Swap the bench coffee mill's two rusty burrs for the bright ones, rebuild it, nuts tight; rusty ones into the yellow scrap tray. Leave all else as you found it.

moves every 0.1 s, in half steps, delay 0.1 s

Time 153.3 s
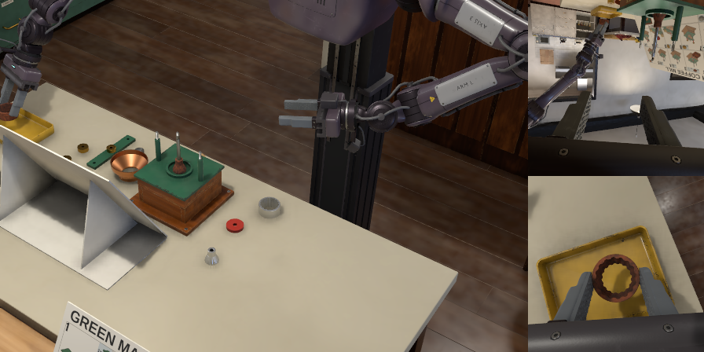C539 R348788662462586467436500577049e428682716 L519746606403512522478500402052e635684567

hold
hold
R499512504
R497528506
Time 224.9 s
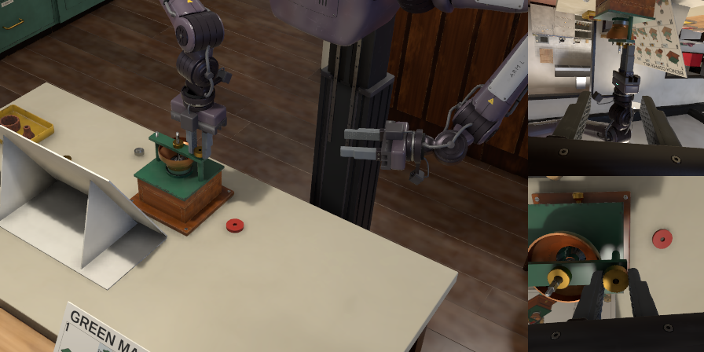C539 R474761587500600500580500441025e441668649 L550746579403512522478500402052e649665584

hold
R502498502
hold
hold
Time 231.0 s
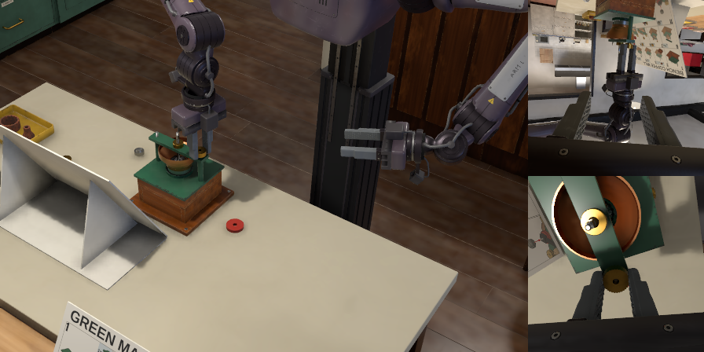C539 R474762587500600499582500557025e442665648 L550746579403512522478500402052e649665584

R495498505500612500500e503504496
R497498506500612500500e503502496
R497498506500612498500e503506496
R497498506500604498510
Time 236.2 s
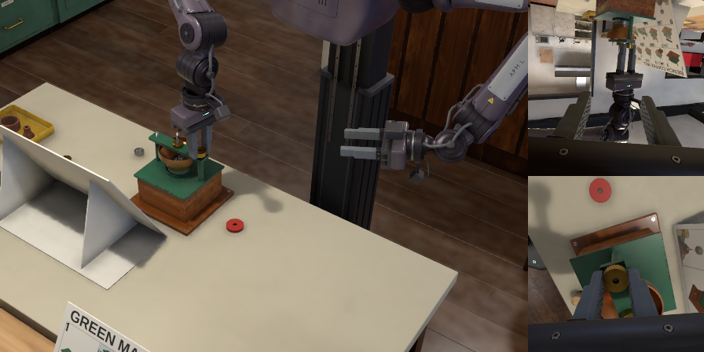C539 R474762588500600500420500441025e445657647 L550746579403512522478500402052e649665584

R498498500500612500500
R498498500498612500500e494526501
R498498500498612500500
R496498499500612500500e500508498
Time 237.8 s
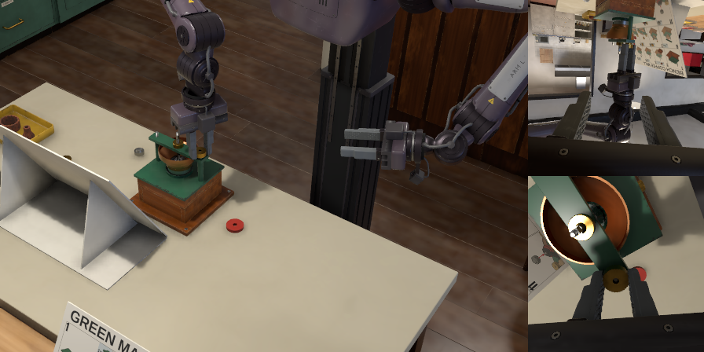C539 R474762587500600499592500539025e442665648 L550746579403512522478500402052e649665584

R497498506502612500500
R497498506500612498500e498522500
R497498506500604498510
R499498506500564500500
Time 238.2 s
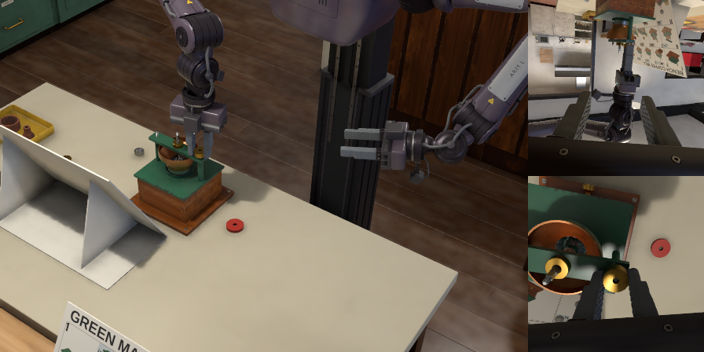C539 R474762587500600499590500457025e441668649 L550746579403512522478500402052e649665584

R499498506500522500500
hold
hold
R502500502
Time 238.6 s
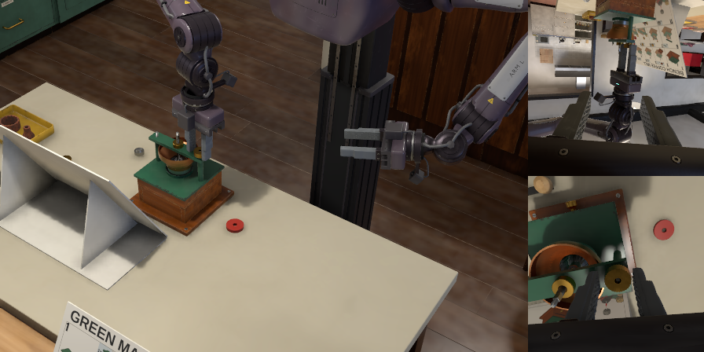C539 R474762587500600500574500433035e440670649 L550746579403512522478500402052e649664584

hold
hold
hold
R499498504500452500500e507484493
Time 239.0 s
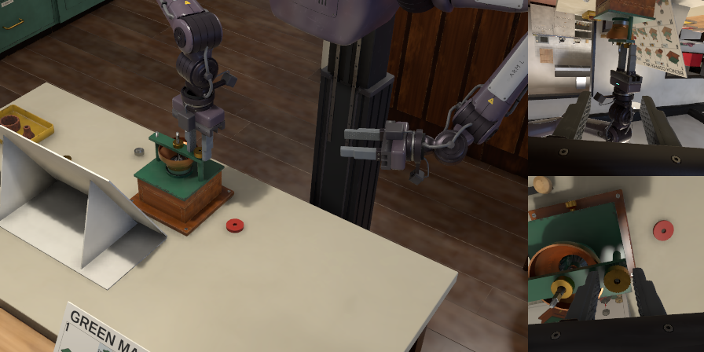C539 R474762587500600500574500433035e440670649 L550746579403512522478500402052e649665584

R499498504500404500500
R500498502500388500500
R500500502500388500500e511472492
R500498502500388500500
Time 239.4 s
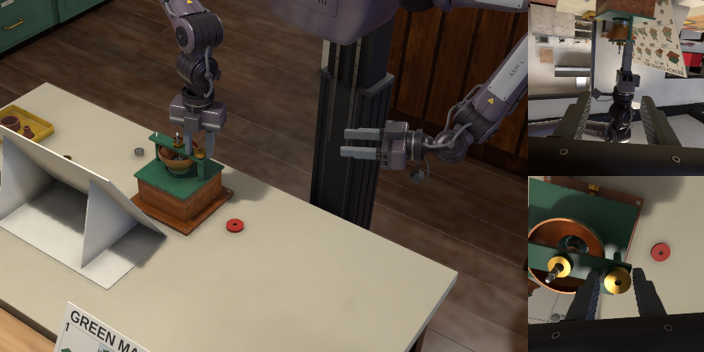C539 R474762587500600500599500484035e441666648 L550746579403512522478500402052e649664584

R501498504500388500500
R499498504500388500500e515466492
R500498502498388500500
R500498502498388500500
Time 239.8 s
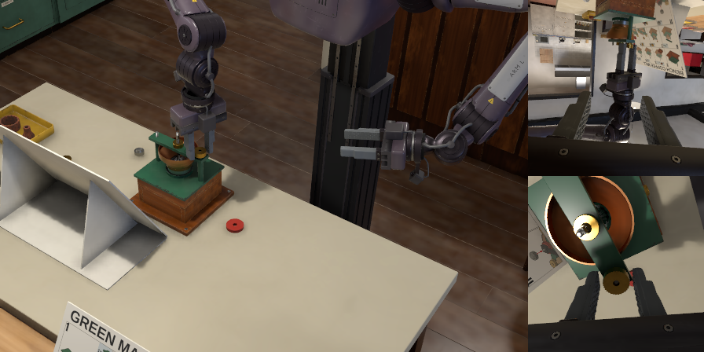C539 R474762587500600500577500564035e444659647 L550746579403512522478500402052e649665584

R499500504500388500500e520470491
R499498504500388500500
R500498502500386500500
R500498502498386500500
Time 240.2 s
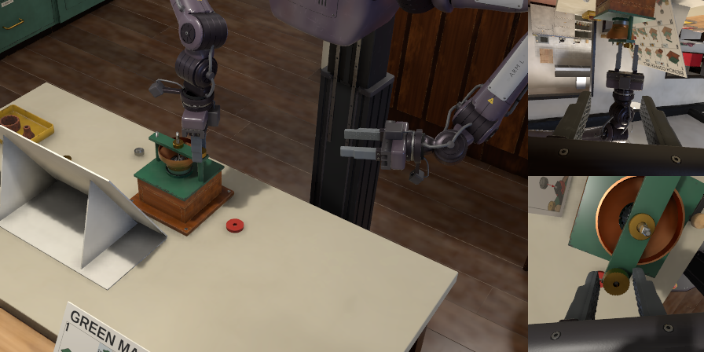C539 R474762587500600500502500600035e448652646 L550746579403512522478500402052e649665584

R500498502498388500500e513486494
R499498504500388500500e503500496
R499498504500388500500e501504496
R499500504498388500500e503500496
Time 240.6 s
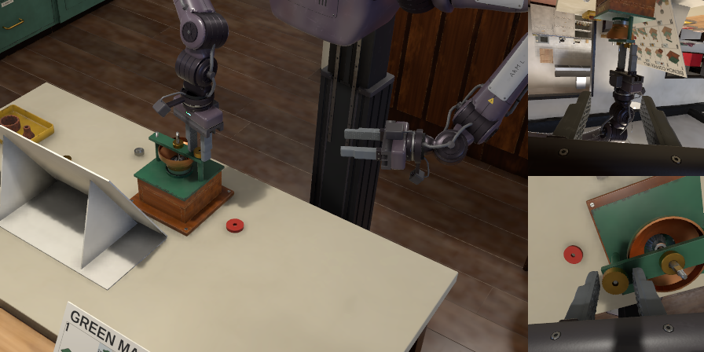C539 R474762587500600500426500567035e450648645 L550746579403512522478500402052e649665584

R500500502498388500500e503502496
R500498502500388500500e500506498
R499498504500386500500e502502498
R499498504498388500500e505498497
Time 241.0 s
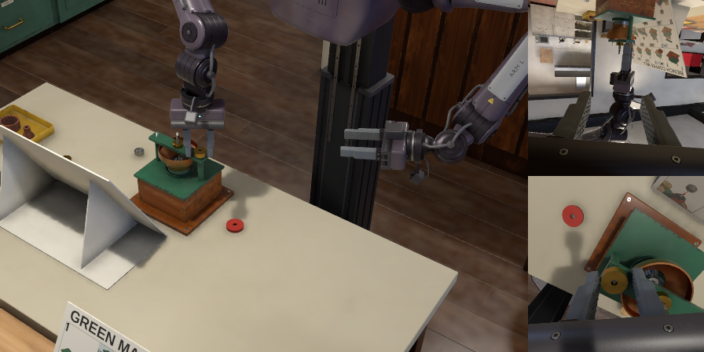C539 R474762587500600500401500488035e450649645 L550746579403512522478500402052e649665584

R502498502498396500481e498506498
R502498502500434500500
R499500504
hold
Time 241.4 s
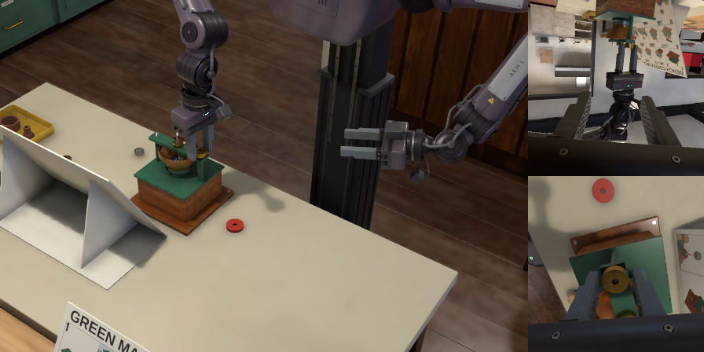C539 R474762587500600500432500426035e450649645 L550746579403512522478500402052e649665584

hold
hold
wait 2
R498498502500544502500
R498498502500588502500
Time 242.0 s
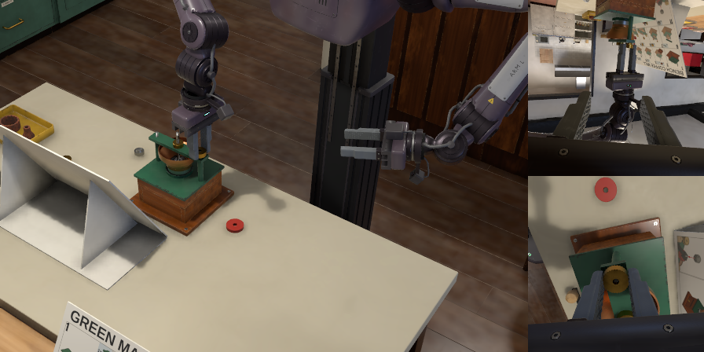C539 R474762587500600500433501426025e450649645 L550746579403512522478500402052e649665584

R498498502498602500500
R498498502500604500500
R498498502500606500500
R498498502500604500500
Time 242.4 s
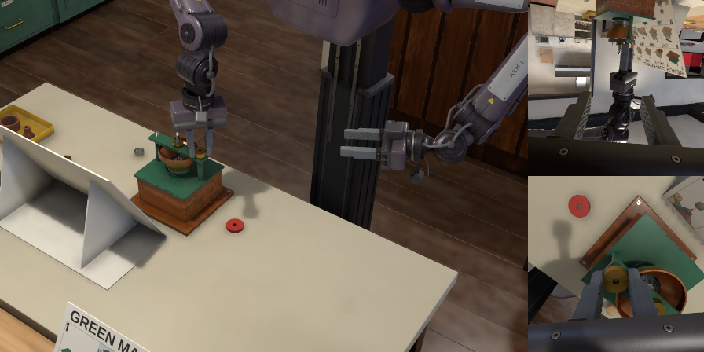C539 R474762588501600500401501488025e446655646 L550746579403512522478500402052e649665584

R498500502500604500500
R498500502500606500500
R496500501500606500500e494526501
R496498501500606500500
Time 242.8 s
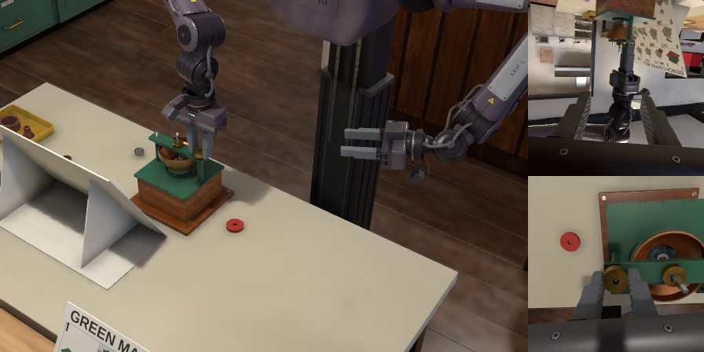C539 R474762587501600500421501562025e442662648 L550746579403512522478500402052e649665584

R496500501500604500500e500510498
R495500503500604500500
R495500503502604500500e503502496
R495498503502606500500e505496495
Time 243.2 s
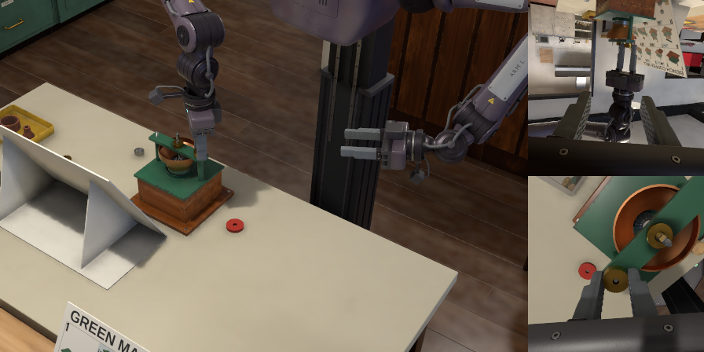C539 R474762587501600499489501599025e441666648 L550746579403512522478500402052e649665584

R495498503500606500500e505498495
R495498503502602500500e503500496
R495498503502580500500
R495498503500560500500e503506496
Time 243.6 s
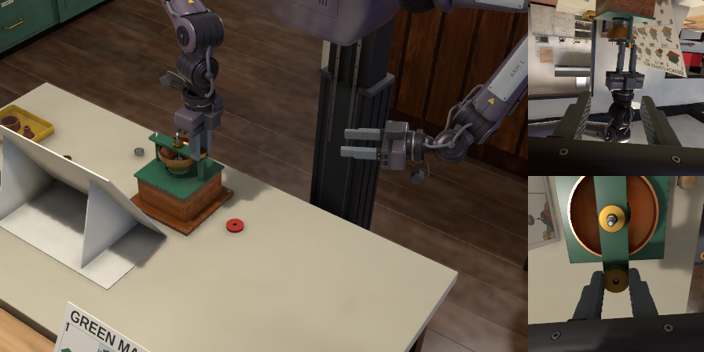C539 R474762587500600499562500578025e441665648 L550746579403512522478500402052e649665584

R495498505500550500500e505490497
R495498505500548500500
R495498505502550500500
R495498505502546500500e500506498
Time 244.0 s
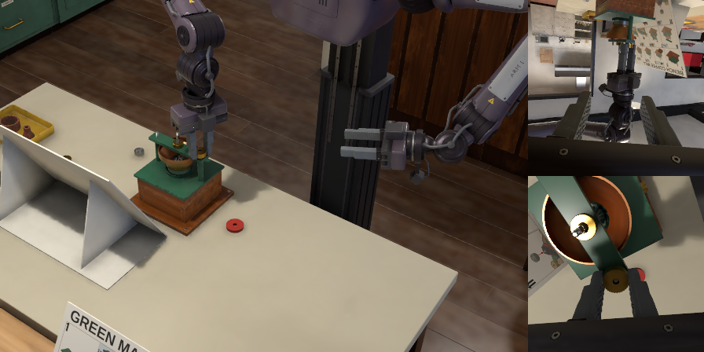C539 R474762587500600499588500548025e441665648 L550746579403512522478500402052e649665584

R497498506500530500500
hold
hold
R499498504500500500500
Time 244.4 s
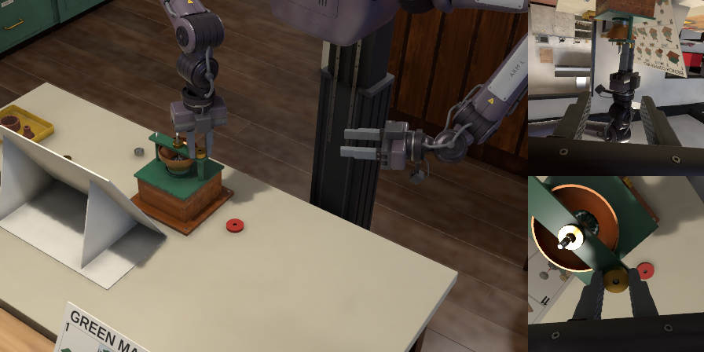C539 R474762587500600499596500529025e441666648 L550746579403512522478500402052e649665584

hold
hold
hold
R499498504500500500519
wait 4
